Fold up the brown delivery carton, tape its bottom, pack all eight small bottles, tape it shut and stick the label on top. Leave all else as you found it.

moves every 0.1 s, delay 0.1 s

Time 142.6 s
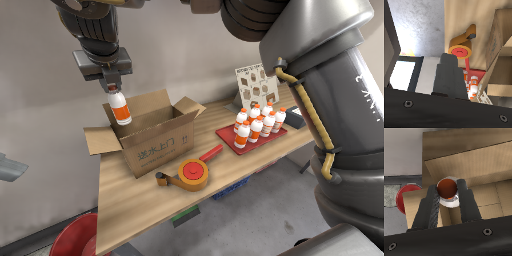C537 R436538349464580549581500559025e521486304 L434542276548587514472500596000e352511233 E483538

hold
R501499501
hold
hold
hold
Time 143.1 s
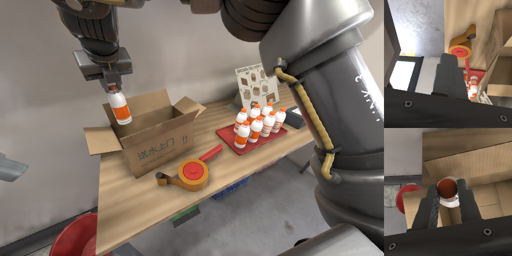C537 R436538349464580549581500559025e521486304 L434542276548587513472500596000e352511233 E483538

R500516501
R500533502
R499544502
R499545502
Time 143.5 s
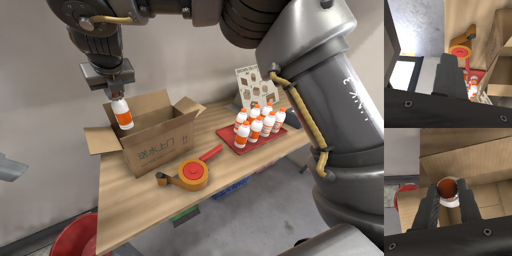C537 R435551350464580549581500559025e521491308 L434542276548587513472500596000e352511233 E483538

R500548500
R501550500
R501551499e495522516
R500548500e493521513
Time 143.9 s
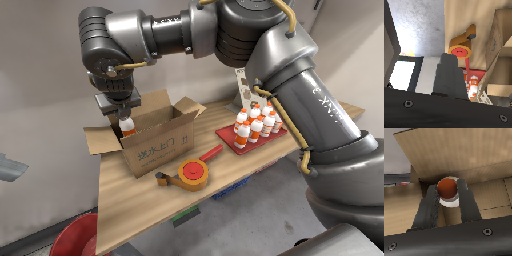C537 R435569350464580549581500559025e520500316 L434542276548587514472500596000e352511233 E483538

R500538499
R500526499500500500522
R501512499
hold
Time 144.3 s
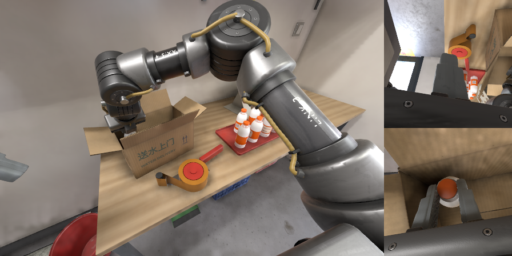C537 R435580350464579549581500559040e518505319 L434542276548587513472500596000e352511233 E483538

hold
hold
hold
R500500500
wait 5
R500500499
hold
hold
hold
R500480500500500500509
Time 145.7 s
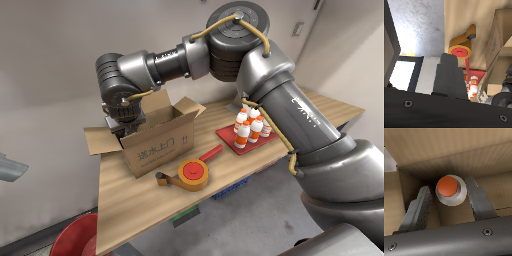C537 R435581350464580549581500559047e518505319 L434542276548587513472500596000e352511233 E483538

R501460501
R504442503
R509437506
R521441515
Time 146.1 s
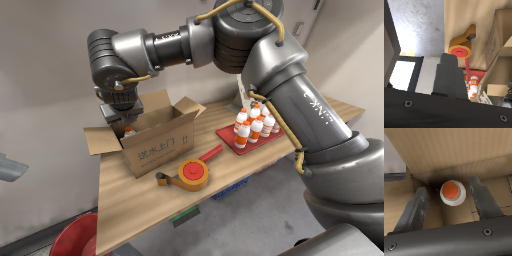C537 R437561351464579549581500559056e522496314 L434542276548587514472500596000e352511233 E483538

R534453525
R549472536e546487508
R558489542e552496515
R562499545e555503518
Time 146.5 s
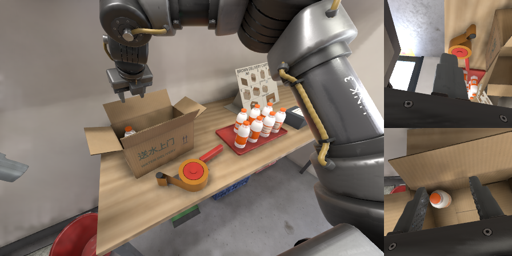C537 R451548362464580549581500559056e539490316 L434542276548587514472500596000e352511233 E483538

R562501546
R561501546
R562500545
R563500543500501500500
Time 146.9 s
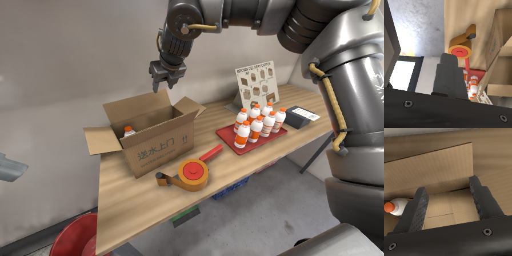C537 R476548380464580549581500559056e560494322 L434542276548587514472500596000e352511233 E483538

R564501538499502500500
R569504522498506499500e547505497
R572506502498510499500e552501489
R570508480498513499500
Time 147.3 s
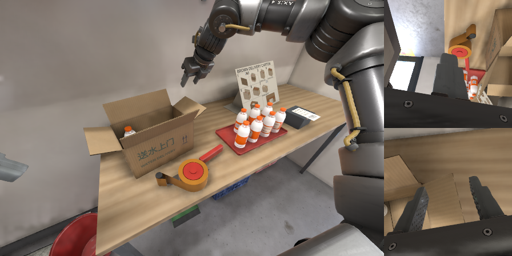C537 R502549391467581549584501555056e579497321 L434542276548587513472501596000e352511233 E483538

R568512466497515498500
R562517461496515498500
R558522461496515498500
R555528463496515498500e541509482
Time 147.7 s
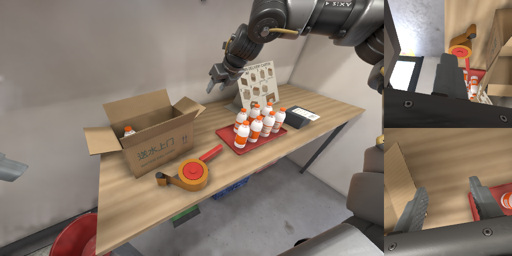C537 R532556377480583552594501535056e600499314 L434542276548587513472500596000e352511233 E483538

R553530465496514498500e537511483
R551532466496513498500e535514484
R547530468496512498500
R531520479497508499500
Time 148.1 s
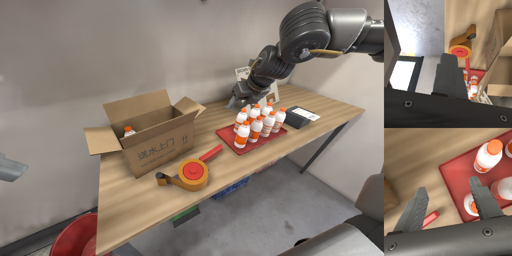C537 R550567365489586551598501520056e615505307 L434542276548587513472500596000e352511233 E483538

hold
R501501499
hold
hold
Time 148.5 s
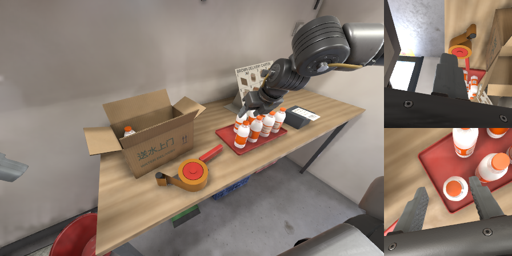C537 R555570361492586550599501515056e617507306 L434542276548587513472500596000e352511233 E483538

R503513500
R505525500
R504530501
R501524501500500500460
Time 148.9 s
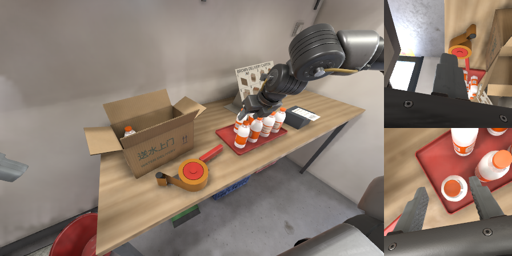C537 R556578361492587549599501515056e618511308 L434542276548587513472500596000e352511233 E483538

R499514500500500500460
R499505499500500500460
R500500499500500500460
R501499500500500500468
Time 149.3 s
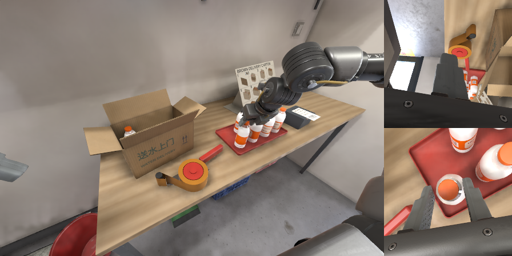C537 R556582361492587549599500515026e618513310 L434542276548587514472500596000e352511233 E483538

hold
R500497500
R499485500e498490495
R496471502e495483493
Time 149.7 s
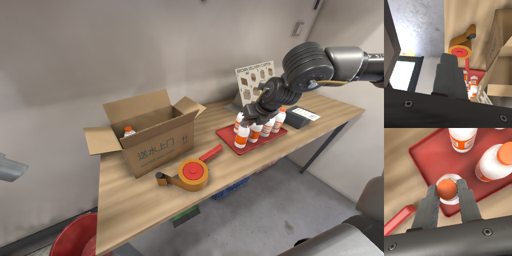C537 R556580361492587549599501515025e618511309 L434542276548587513472500596000e352511233 E483538

R487458510501497500500e488477495
R476450518501494500500e479474499
R469446524500492500500e470466498
R467446526500492500500e465464497
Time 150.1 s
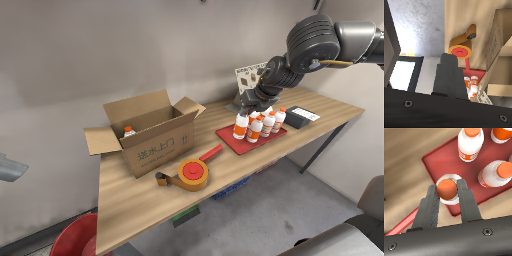C537 R550564366490587549598501520025e610501308 L434542276548587514472500596000e352511233 E483538

R467446526501492500500e463468499
R466445526502492500500e460473501
R465448527501491500500e457476503
R463451529501489500500e453479504
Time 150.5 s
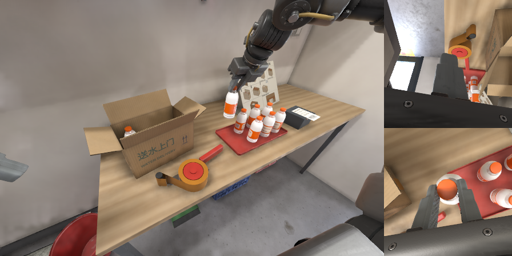C537 R537543377484587547595500531025e594489308 L434542276548587514472500596000e352511233 E483538

R461463530501485500500e453487508
R459476527501483500500
R452488515501484500500
R445495499501486501500
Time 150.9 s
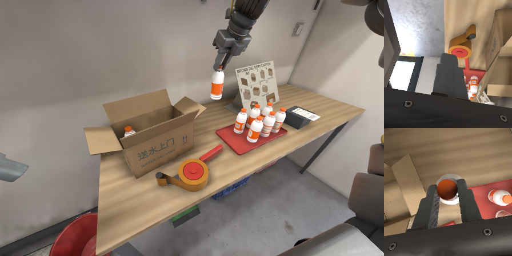C537 R521530388475587543587500550025e575485312 L434542276548587514472500596000e352511233 E483538

R441498479501491501500
R442499465
R444498457
R446499457
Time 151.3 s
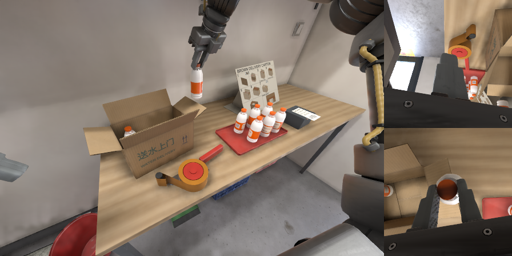C537 R498529379470586541581500559025e564483312 L434542276548587513472500596000e352511233 E483538

R447500459e468490489
R449501461
R451501461
R452501462
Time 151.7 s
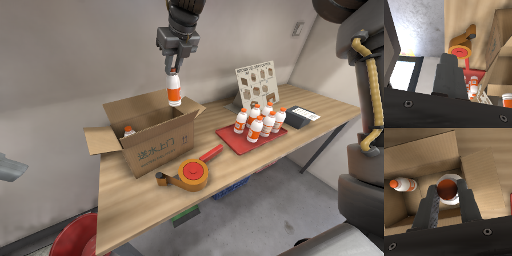C537 R476529363470586541581500559025e551480308 L434542276548587513472501596000e352511233 E483538

R452502463
R452502464
R453501464
R455504465
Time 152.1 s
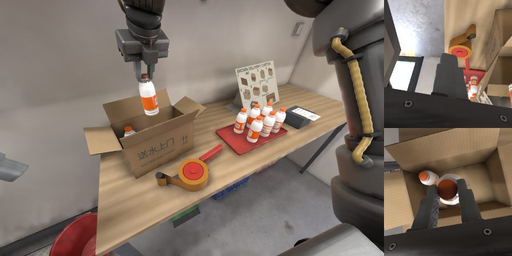C537 R454531347470587540581500559025e535479302 L434542276548587513472500596000e352511233 E483538

R465515472
R477526482
R490521493
R498509499
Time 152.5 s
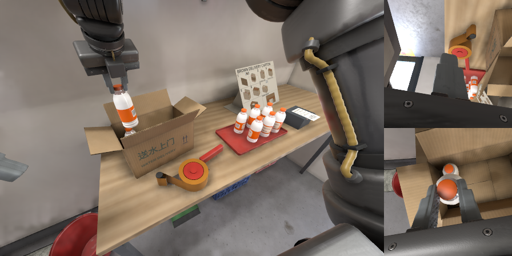C537 R444538339470586541581500559025e526482301 L434542276548587513472500596000e352511233 E483538

R501500499
hold
hold
hold
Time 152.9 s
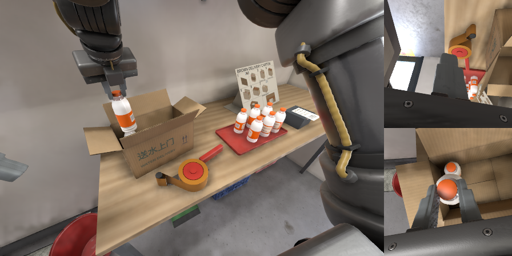C537 R443538338470586541581500559025e526482301 L434542276548587514472500596000e352511233 E483538

hold
R501499501
hold
hold
